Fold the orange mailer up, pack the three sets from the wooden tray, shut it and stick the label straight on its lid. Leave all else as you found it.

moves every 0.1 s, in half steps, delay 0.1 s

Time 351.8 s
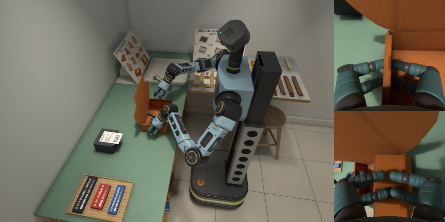C543 R476733526447576462514552584009t519486607i519511605m481511605r481491604e558716597 L466754476439580502512507599003t519509606i519490607m481490608r481509607e530729408

Rr500487507
Rr500490505
hold
Rr500496502
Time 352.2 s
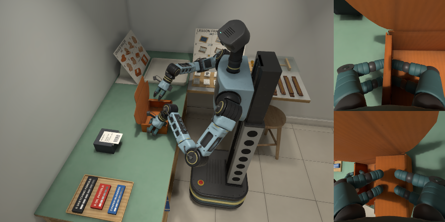C543 R476733526447576463514552585018t519483609i519517609m481517609r481479611e558716596 L466754476439580502512507599003t519509606i519490607m481490608r481509607e531729408

Rr500498501
R500502500506500499500r500499501
R499504504520500499500r500500501
R497508506534502499500t500497500i500503500m500503500r500498500
R497508506542502500500r500499499
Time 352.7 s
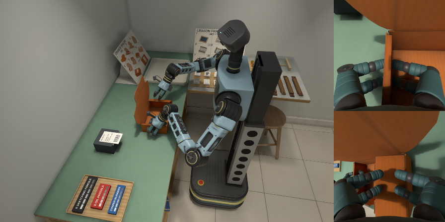C543 R476733527447577465514549586018t519483609i519517609m481517609r481478612e557716596 L466754476439580502512507599003t519509606i519490607m481490608r481509607e531729408

R495506507544502500500t500495500i500506500m500505500r500496498
R497504505538502501500i500504500m500504500
R497502505533502502500t500495501i500505501m500505501r500495500
R496502503523502503500t500497500r500496500
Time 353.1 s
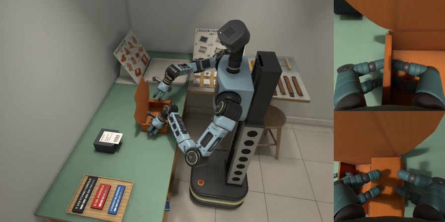C543 R475734528447583483515529595028t519478609i519522609m481522609r481475609e550714593 L466754476439580502512507599003t519509606i519490607m481490608r481509607e530729408

R496502503515502504500t500497502i500504502m500504502r500495502
R496502503507502505500t500498501r500494502
R498504502503502506500t500497502i500503502m500503502r500492504
R498504502501502506500i500502502r500491505e507498509
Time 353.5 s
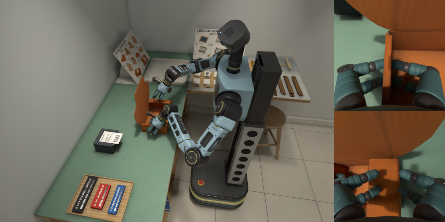C543 R475734529445583492515519597036t519474611i519526611m481526611r481475609e548714591 L466754476439580502512507599003t519509606i519490607m481490608r481509607e530729408

R500504502497502506500t500495504i500505504m500505504r500487507
R499502504493502509500i500505504m500505504r500487507
R501502504491502507500t500492506i500508506m500508506r500483507
R501502508487502508500r500485505
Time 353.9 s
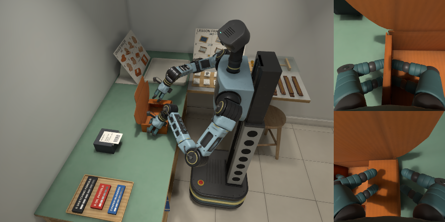C543 R475735530442581492515521597045t519469614i519530614m481530614r481468615e549714593 L466754476439580502512507599003t519509606i519490607m481490608r481509607e531729408

R503504508483502508500t500494505i500506505m500506505r500484505
R505506507477502511500r500487504
R505508505473502510500r500491503e553516519
R504512501471502508500i500501501m500501501r500496501e556522512
